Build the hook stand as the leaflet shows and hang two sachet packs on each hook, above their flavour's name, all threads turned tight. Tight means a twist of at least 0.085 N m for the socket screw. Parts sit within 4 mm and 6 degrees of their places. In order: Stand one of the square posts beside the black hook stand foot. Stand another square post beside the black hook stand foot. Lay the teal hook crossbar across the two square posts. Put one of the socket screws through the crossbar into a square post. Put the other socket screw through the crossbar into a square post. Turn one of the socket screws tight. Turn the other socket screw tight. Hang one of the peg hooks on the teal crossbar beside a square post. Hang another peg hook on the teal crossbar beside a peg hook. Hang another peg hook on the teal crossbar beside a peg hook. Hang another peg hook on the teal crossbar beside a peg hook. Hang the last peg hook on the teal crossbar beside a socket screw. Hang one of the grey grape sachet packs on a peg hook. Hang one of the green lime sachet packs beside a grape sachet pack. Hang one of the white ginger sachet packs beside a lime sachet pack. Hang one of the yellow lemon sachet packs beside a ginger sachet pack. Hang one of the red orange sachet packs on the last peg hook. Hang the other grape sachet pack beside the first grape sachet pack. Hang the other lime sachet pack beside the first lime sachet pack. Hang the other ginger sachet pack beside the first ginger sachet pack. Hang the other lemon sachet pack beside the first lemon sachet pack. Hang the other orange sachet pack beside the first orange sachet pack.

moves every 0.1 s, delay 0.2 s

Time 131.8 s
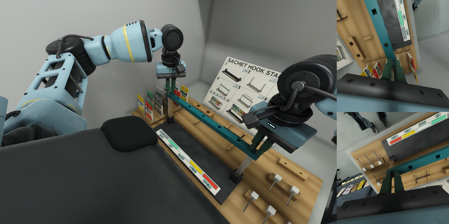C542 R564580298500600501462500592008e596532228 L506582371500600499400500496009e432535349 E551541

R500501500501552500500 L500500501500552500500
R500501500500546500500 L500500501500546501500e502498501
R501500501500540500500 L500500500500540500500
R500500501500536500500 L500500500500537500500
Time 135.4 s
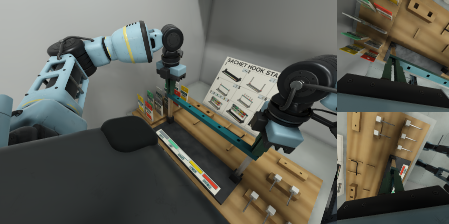C542 R564580298500600500461500408008e592518227 L506582371500600500574500432009e433536349 E551541

R500500500500502500500
hold
hold
R500500500500514500500 L500500501500515500500
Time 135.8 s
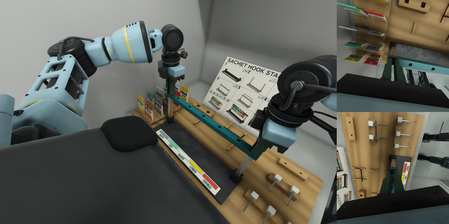C542 R563580298500600501446501416008e592517227 L505582371500600500561500421009e433536349 E551541

R500500501500526500500 L501500501500527500500
R501500501500520500500 L500500500500520500500
R501500500500508500500
hold
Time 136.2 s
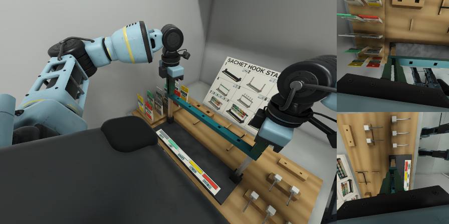C542 R563580298500600501431501427009e591516227 L506582371500600500544500410009e433537349 E551541

L500500500
R501500500500500500510 L500500500500500500510
R501500500500500500506 L500500500500500500506
hold
